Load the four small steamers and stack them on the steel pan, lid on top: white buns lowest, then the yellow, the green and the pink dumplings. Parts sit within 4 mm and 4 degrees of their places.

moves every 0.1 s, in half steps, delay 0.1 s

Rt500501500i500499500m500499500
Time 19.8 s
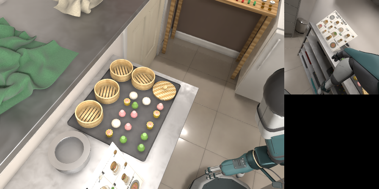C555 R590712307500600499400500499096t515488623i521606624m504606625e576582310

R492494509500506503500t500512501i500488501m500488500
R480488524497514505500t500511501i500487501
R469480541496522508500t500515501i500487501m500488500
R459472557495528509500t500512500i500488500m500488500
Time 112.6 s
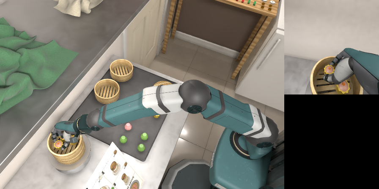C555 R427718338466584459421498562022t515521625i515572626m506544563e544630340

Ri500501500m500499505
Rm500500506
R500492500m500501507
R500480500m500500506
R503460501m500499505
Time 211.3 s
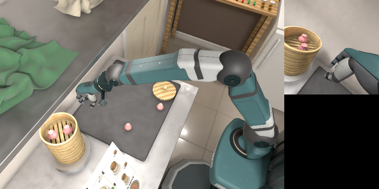C555 R458695372492599492407496537011t515528625i515565626m506543574e567606349

R577580527507500495500
R580582520507498495500
R582582516507498495500
R583580511508496497500
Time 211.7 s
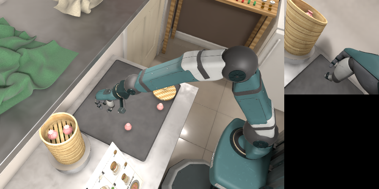C555 R475712377495600497407496536011t515528625i515565626m506543574e570604351

R583580504508496497500
R580578500505498497500
R571572497
R557562497501500497500
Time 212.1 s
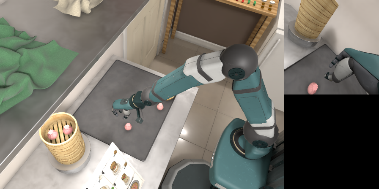C555 R491728377496600500406496535011t515528625i515565626m506543574e570605353

R538548498502500499500
R522532500
hold
hold
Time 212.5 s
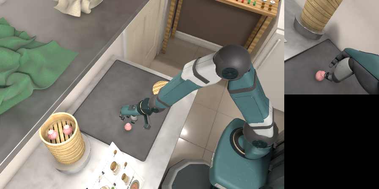C555 R497735376497600501406496535011t515528625i515565626m506543574e567607355

hold
R500524500
R500546500499500498500
R500550500
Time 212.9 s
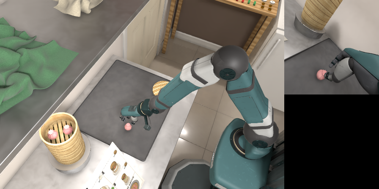C555 R497740376497600501406497535011t515528625i515565626m506543574e564610356

R500538500
R501522502
hold
R500500500
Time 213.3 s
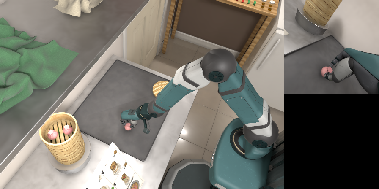C555 R497745377497600501406497535011t515528625i515565626m506543574e561614357

hold
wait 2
Rt500506500i501493500
hold
Ri501493500
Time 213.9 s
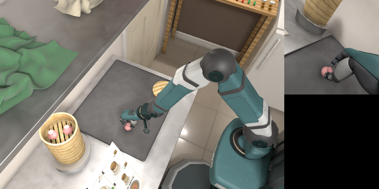C555 R497745376497600501406497535007t515531625i516562626m506543574e561613357

Rt500501499i500497499
Rt500505498i500493498m500500499
Rt500508498i501491497m500500497
R500494500t501509497
